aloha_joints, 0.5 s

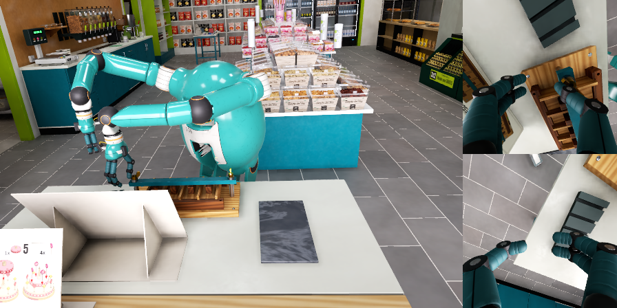R joints 115 81 -108 106 106 -71 -18, 456 -313 164, 0 0 -100, 50 87 0, 36, tips 0 -27 130, 12 26 131, -12 26 130. L joints 101 18 -73 58 -91 90 -113, 533 -53 134, -1 1 -100, -99 -11 1, 45, tips 0 32 146, 12 -30 146, -12 -30 146. Torso joints 467. Base. Camera 1240 892 696, -76 -51 -40, -53 84 -5
[1.760, 0.306, -1.268, 1.008, -1.595, 1.574, -1.977, 0.35, 0.000, 0.032, 0.146, 0.012, -0.030, 0.146, -0.012, -0.030, 0.146, 2.001, 1.409, -1.891, 1.852, 1.852, -1.231, -0.315, 0.29, 0.000, -0.027, 0.130, 0.012, 0.026, 0.131, -0.012, 0.026, 0.130, 0.467, 0.000, 0.000, 0.000]

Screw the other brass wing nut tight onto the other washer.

[1.753, 0.320, -1.273, 1.175, -1.601, 1.564, -1.947, 0.33, 0.000, 0.030, 0.145, 0.012, -0.030, 0.147, -0.012, -0.029, 0.147, 2.001, 1.410, -1.891, 1.853, 1.853, -1.231, -0.316, 0.29, 0.000, -0.028, 0.130, 0.012, 0.025, 0.131, -0.012, 0.026, 0.130, 0.467, 0.000, 0.000, 0.000]
